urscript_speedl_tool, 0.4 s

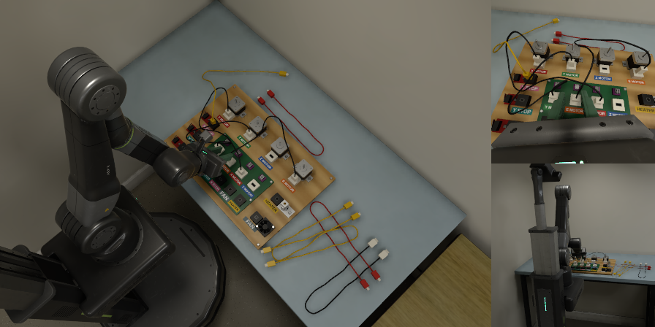R -148 1152 490, 46 75 48, 78 -8 -62, 30. Base. Camera 1237, -7 93 37, 100 7 0

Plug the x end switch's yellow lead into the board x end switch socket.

speedl(in_tool([0.144, -0.035, 0.032, 0.20, -0.17, -1.06]), a=5)
rq_move(193)
set_base([0.000, 0.000, 0.000])
